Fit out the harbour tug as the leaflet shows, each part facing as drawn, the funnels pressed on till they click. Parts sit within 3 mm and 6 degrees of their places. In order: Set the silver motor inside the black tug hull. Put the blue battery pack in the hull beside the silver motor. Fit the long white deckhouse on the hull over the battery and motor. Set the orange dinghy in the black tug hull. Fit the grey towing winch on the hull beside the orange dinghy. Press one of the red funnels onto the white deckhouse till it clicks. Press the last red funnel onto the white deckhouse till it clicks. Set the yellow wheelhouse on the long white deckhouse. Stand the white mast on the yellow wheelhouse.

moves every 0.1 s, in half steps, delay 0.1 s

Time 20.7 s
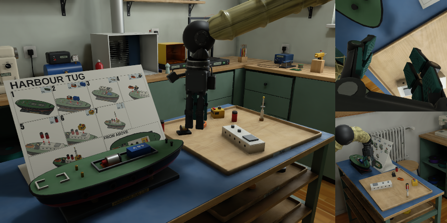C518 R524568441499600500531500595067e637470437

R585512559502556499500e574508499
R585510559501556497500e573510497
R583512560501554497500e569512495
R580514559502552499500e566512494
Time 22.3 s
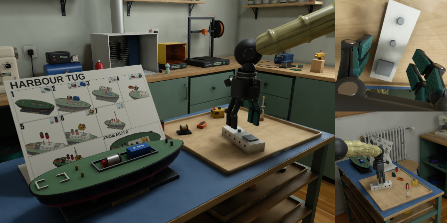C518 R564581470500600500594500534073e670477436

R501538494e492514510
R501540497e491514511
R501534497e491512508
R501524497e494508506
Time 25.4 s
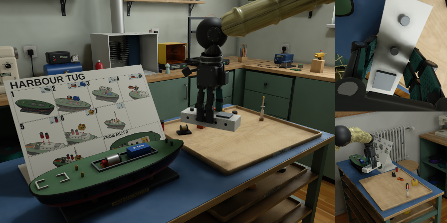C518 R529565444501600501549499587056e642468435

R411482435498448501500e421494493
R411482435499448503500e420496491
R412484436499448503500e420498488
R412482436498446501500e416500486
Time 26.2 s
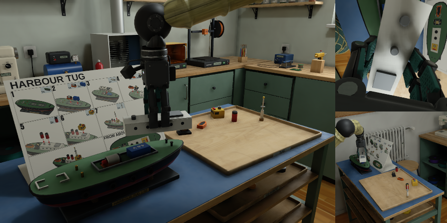C518 R491558417501600500472500596056e604467430

R426518446499456503500e425520485
R449530464499470503500e447522492
R473536482498484501500
R492528496
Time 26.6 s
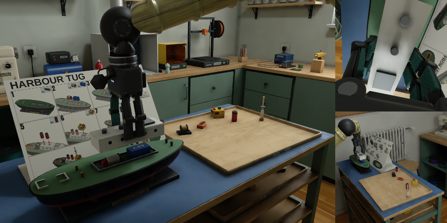C518 R475561406501600501443500582056e588470426

R500516500501498502500
R502510499
R500506500
R500504500
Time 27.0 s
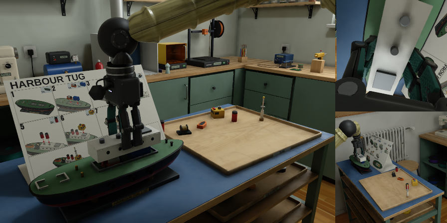C518 R474566405500600501441500580056e586472426

R500504500
hold
hold
hold
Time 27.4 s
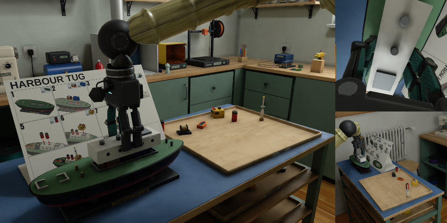C518 R474567405500600501441500580056e586472427

hold
R498498501500502500500
R497502502
R498506501
R500508500
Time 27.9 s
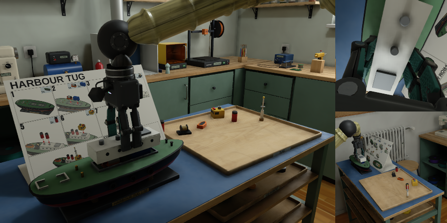C518 R473567406500600501441500581056e586473426

R500508500
R499508498
R499510498
R500510500
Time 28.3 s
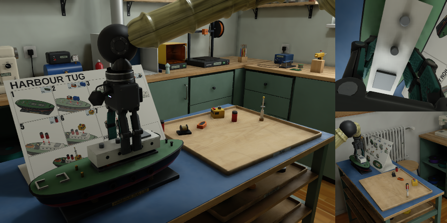C518 R473569406500600501441500581056e585473427

R502508499
R502508499
R500508500
R500508500
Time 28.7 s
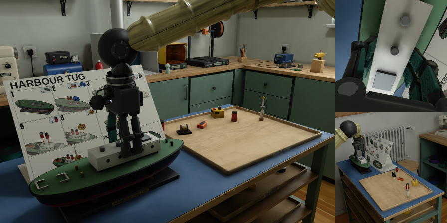C518 R474571406500600501441500581056e585474427

R499508498
R499506498
R500504500
hold
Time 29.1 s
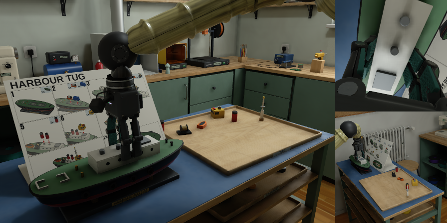C518 R473573406500600501441500581056e584474427

hold
hold
hold
R500500500499500498512
hold
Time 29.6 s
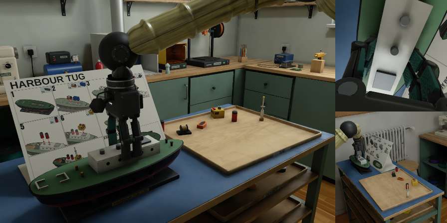C518 R473573406500600500441500581056e584474427

R499500498500500500500
R501500497e501506504
hold
R500500500
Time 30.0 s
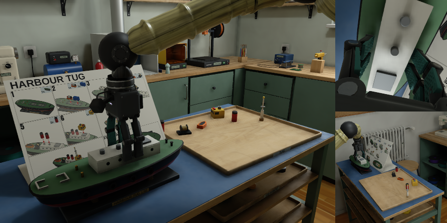C518 R474573406500600500441500581068e584475427

hold
hold
hold
R500480500
